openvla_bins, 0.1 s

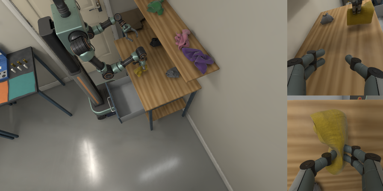R -9 -258 1516, 4 35 94, -40 -85 33, 10, tips 0 -4 143, 12 24 146, -12 23 146. L -92 -560 1606, 63 74 23, -78 61 14, 44, tips 0 31 145, 12 -30 147, -12 -30 146. Base. Camera 2148, -6 -44 -90

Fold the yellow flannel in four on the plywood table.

128 128 128 128 128 128 0 128 128 128 128 127 128 128 127 127 128 128 128 128 128 128 90 128 128 128 128 128 128 128 128 128 128 128 128
